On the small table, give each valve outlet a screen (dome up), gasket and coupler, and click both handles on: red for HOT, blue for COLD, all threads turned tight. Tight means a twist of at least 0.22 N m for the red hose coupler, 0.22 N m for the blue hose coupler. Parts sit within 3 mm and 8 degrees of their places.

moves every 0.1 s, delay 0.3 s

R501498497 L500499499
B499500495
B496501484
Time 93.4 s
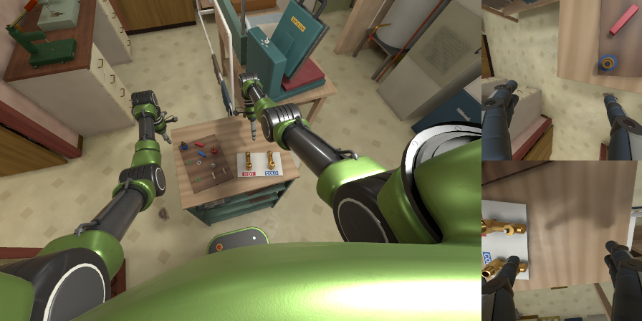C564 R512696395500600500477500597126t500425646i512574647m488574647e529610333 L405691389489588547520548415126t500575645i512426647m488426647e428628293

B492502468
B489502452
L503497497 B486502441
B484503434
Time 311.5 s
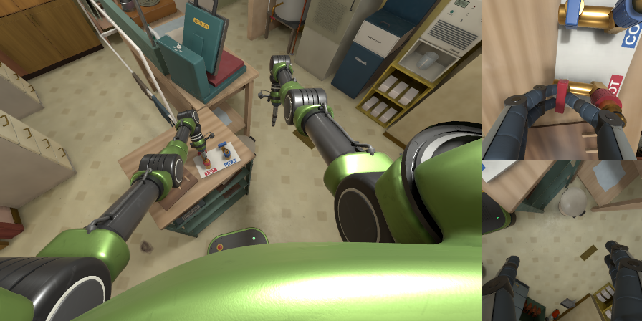C564 R541686411499600510498490599126t500425646i512574647m488574647e545601341 L447718369494599510546512412007t500512643i512488646m488487646e442622300

hold
L499499495
L498499497
L498500498
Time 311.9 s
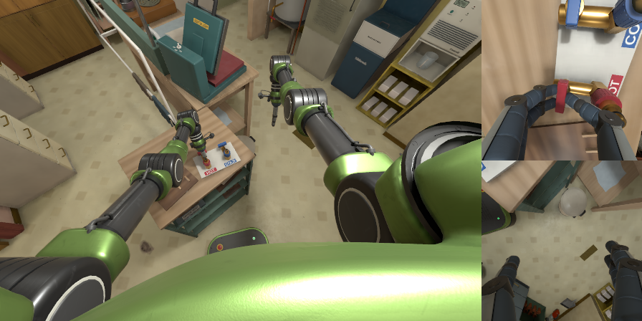C564 R540686411499600510498490599126t500425646i512574647m488574647e545601341 L447718369494599510547512412007t500512643i512488646m488487646e442623300

L498501498
hold
L498502498
hold
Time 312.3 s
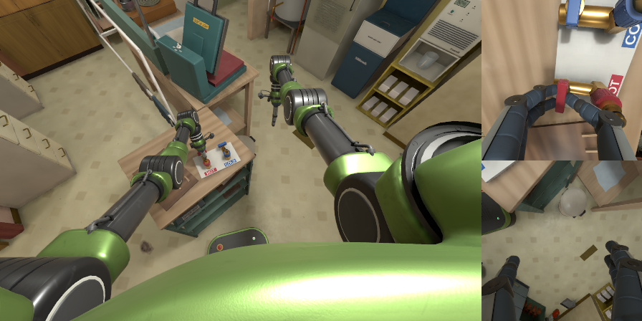C564 R540686411499600510498490599126t500425646i512574647m488574647e545601340 L447718369494599510547512412007t500512643i512488646m488487646e442623300

L497501498
L497500497
L497499498
L498498498
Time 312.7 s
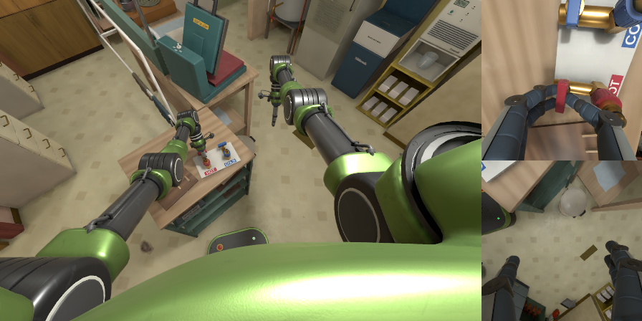C564 R540686411499600510498490599126t500425646i512574647m488574647e545601341 L446718369494599510547512412007t500512643i512488646m488487646e442622301

L499499498
L499500498
L499501498
hold
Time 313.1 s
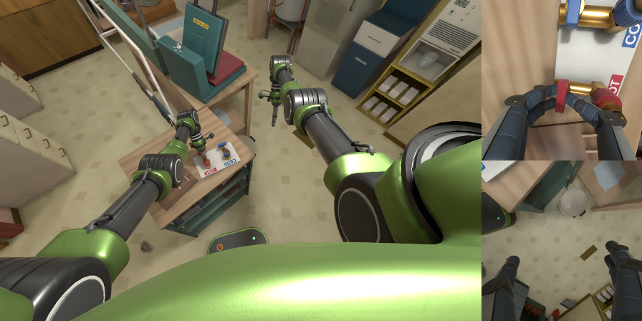C564 R540686411499600510498490599126t500425646i512574647m488574647e545601341 L446718369494599510547512412007t500512643i512488646m488487646e442623300

hold
hold
L499499498500500500500t500469480i500526486m500526487
Lt500484492i500513495m500513495
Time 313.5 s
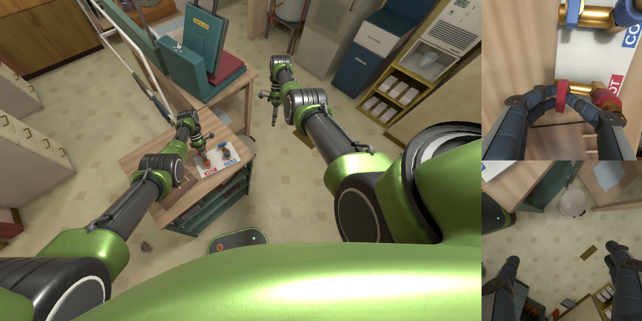C564 R540686411499600510498490599126t500425646i512574647m488574647e545601341 L447718369494599510546512412007t500512643i512488646m488487646e442622301

Lt500501500i500500501m500500501
Lt500502500i500499500m500499500
Lt500502500i500497500m500497500
L500498497t500503500i500497499m500497499
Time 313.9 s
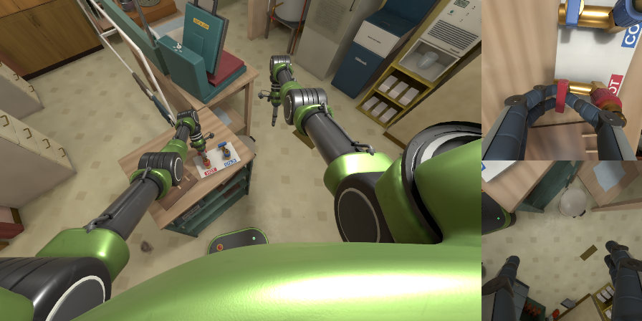C564 R540686411499600510498490599126t500425646i512574647m488574647e545601341 L447718369494599510546511412008t500512643i512487646m488487646e442621301

Li500497499m500497499
hold
Lt500502500i500499500
L500497497501500500500
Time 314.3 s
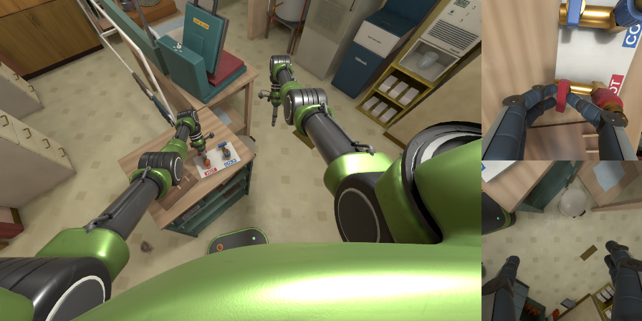C564 R541686411499600510498490599126t500425646i512574647m488574647e545601340 L447718369494599510546511412014t500515644i512484646m488484646e442622301

L499494497
L499489497502500501500t500502499
L499483497t500501499
L499482497t500501501i500498501m500499501
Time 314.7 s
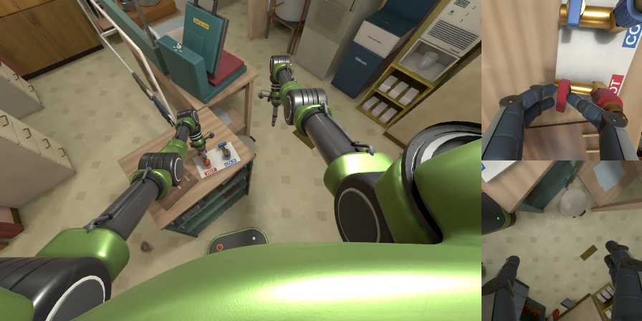C564 R541686411499600510498490599126t500425646i512574647m488574647e545601340 L447718369494599510546512412017t500517644i512483646m488482645e442623300

L500485498t500502502m500498501
L500489498t500502502
L500492499t500502501i500498500
hold
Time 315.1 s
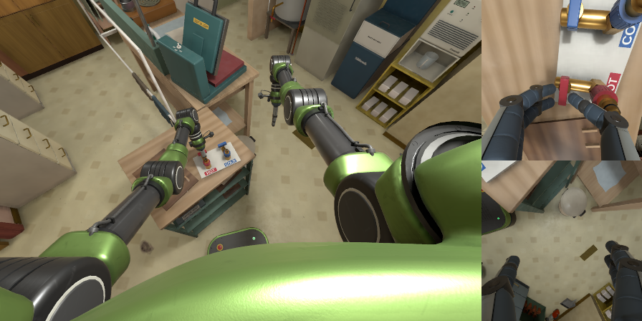C564 R541686411499600510498490599126t500425646i512574647m488574647e545601341 L446714369493599512546513412019t500518644i512482646m488482646e442628295

hold
Lm500499500
hold
hold
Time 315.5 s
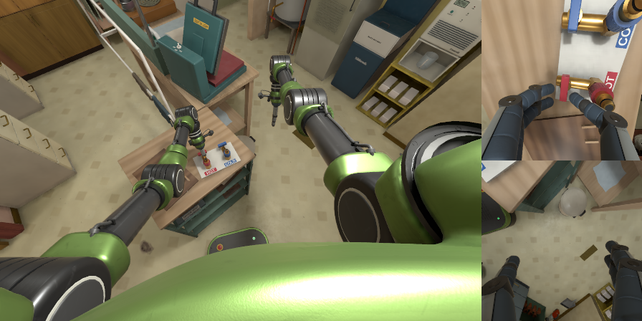C564 R540686411499600510498490599126t500425646i512574647m488574647e545601341 L446711369493599512546513412023t500520645i512480647m488481646e442628294

L499499498499513501500
L499499498498526503500
L500499498497543505500
L500498499496555506500
L500498498496562507500
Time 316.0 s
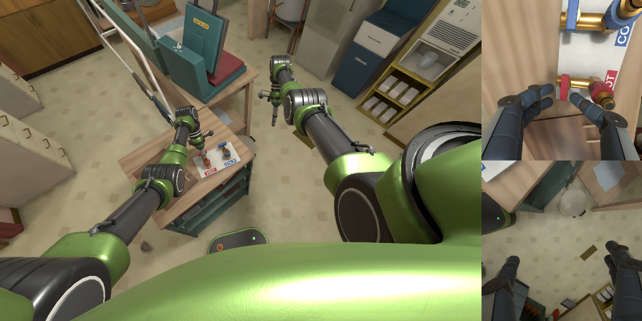C564 R541686411499600510498490599126t500425646i512574647m488574647e545601341 L446712369494599512537513408024t500520645i512480647m488480646e443627296

L500498498495565508500
L500499497495566508500
L500499497495567509500
L500498497495567509500
